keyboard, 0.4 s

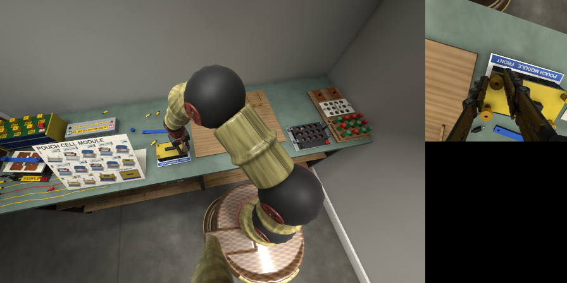R -158 845 372, 0 100 0, -86 0 -51, 31. Camera 942, 0 89 45, 100 0 0

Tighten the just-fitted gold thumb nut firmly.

> x31
